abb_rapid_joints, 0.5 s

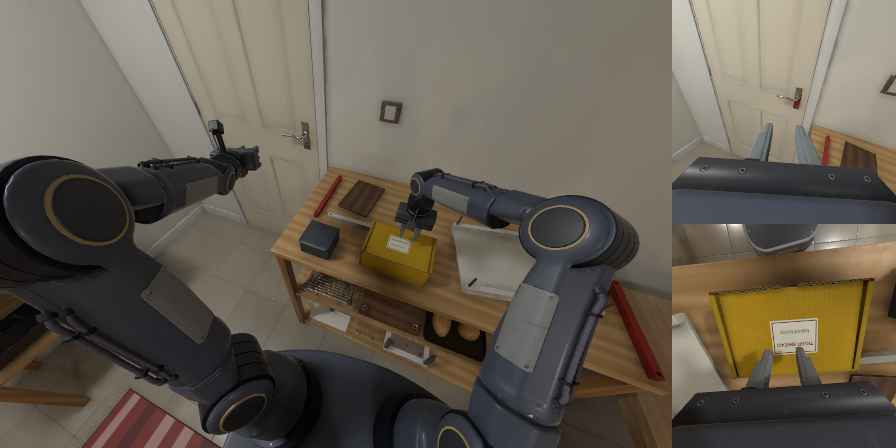R joints -8 48 12 75 -32 65 -140, 565 -97 1001, 4 -1 -100, 14 99 0, 32. L joints -36 10 -61 107 -30 -14 17, 575 421 1235, 94 23 -27, 23 -97 0, 30. Torso joints 574. Base. Head 14 48. Camera 49 21 1586, 65 16 -75, 25 -97 0
T_ROB_R: MoveAbsJ [-8.3,48.1,11.5,75.3,-32.2,64.8,-140.1], vmax, fine, tool0;
T_ROB_R: g_MoveTo 32.1;
T_ROB_L: MoveAbsJ [-36.4,9.6,-60.5,106.9,-30.2,-14.2,17.0], vmax, fine, tool0;
T_ROB_L: g_MoveTo 30.2;
Set_torso [573.9];
Set_base [0.0,0.0,0.0];
Set_head [14.3,48.2];

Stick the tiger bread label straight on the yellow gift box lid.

T_ROB_R: MoveAbsJ [2.2,34.5,12.4,84.6,-30.6,65.5,-150.2], vmax, fine, tool0;
T_ROB_R: g_MoveTo 54.6;
T_ROB_L: MoveAbsJ [-36.3,9.7,-60.5,106.9,-30.2,-14.3,17.0], vmax, fine, tool0;
Set_base [-0.1,0.0,0.0];
